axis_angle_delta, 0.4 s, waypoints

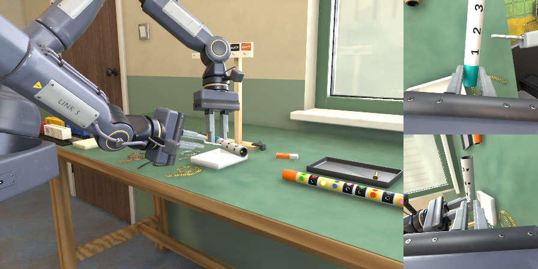R 398 411 108, 23 93 -29, -14 -26 -96, 9. L 385 514 91, 16 -24 -96, -48 -87 14, 24. Camera 846 -232 292, -55 81 -21, 83 56 -2

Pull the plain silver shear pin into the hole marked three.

right position: 3.0 -1.4 0.0; rotation: 0.82 -0.49 0.31 0.1; gripper: 0.0
left position: 0.0 0.0 0.1; rotation: -0.54 -0.84 0.00 0.2; gripper: 0.0
